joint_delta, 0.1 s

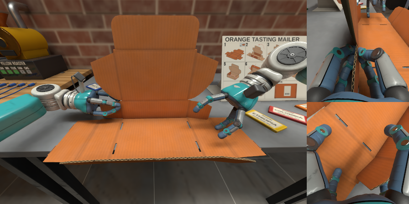R joints 32 49 -37 104 91 -72 35, 401 -171 830, -9 65 -76, 99 9 -4, 110, tips 0 -61 123, 61 0 123, 0 63 123, -56 0 123. L joints 22 24 -15 78 109 -75 50, 457 125 842, 1 -99 -16, -70 -12 70, 0, tips 0 5 122, 8 0 123, 0 -9 122, -6 0 123. Torso joints 432. Base. Head 0 33. Camera 165 0 1045, 84 0 -54, 0 -100 0

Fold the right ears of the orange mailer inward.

R523483485446573419317498i500500499m500499500r492500500 L501500499498498500498499t499470471i465505469m497522485r535505464 B500500500 E499500
